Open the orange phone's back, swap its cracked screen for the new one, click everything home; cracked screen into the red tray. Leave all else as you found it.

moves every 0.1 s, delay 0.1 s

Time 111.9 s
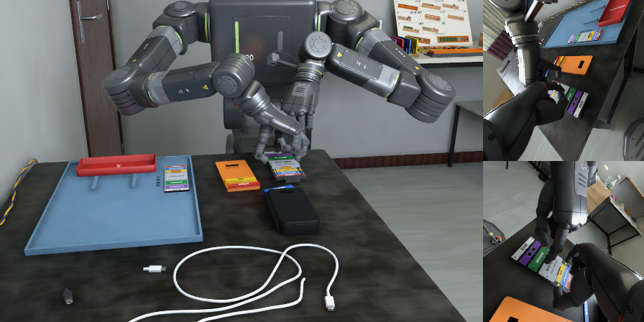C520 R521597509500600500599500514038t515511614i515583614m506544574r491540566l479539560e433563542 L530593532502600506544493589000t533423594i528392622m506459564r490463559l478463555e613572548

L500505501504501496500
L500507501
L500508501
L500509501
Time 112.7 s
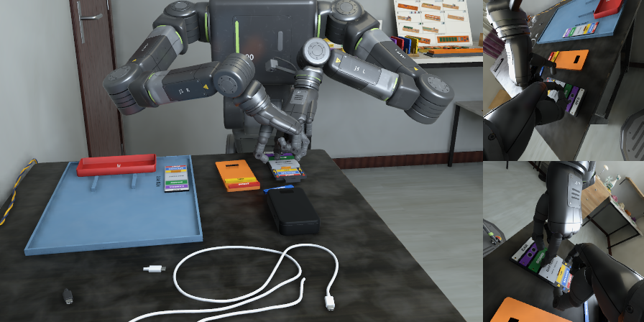C520 R521597509500600500599500514038t515511614i515583614m506544574r491540566l479539560e433563542 L530597533505600508545490589000t533423594i528390621m506459564r490463559l478463555e613573549

L502520504
L502522504i501502501
L502520504i500508504
L502518503507500495500i500513507
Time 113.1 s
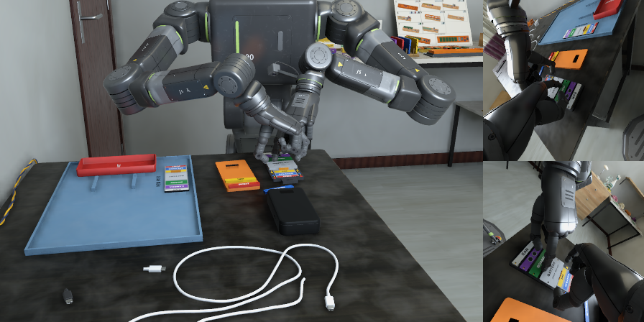C520 R521597509500600500599500514038t515511614i515583614m506544574r491540566l479539560e434563542 L530600534502600505545495589000t533423594i530378615m506459564r490463559l478463555e615574552

Li500517508
Li500518509
Li499522510
Li499523510
Li499525510
R500500500 Li499526510
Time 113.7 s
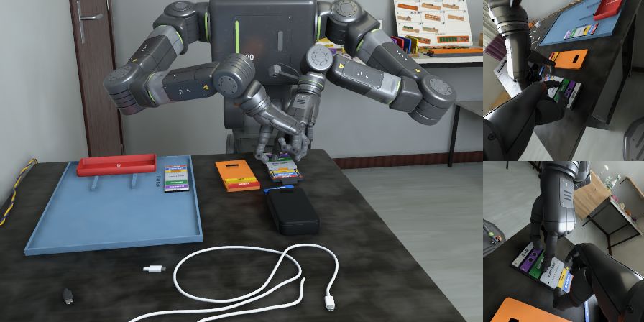C520 R521597509500600500599500514038t515511614i515583614m506544574r491540566l479539560e434563542 L530600534500600504545496589000t533423594i530378615m506459564r490463559l478463555e616575553

R501503502500501499500 Li498528510
R502506503 Li498529510
R501507502 Li498530510
R500507500 Li498532510
R499507500 Li498531510
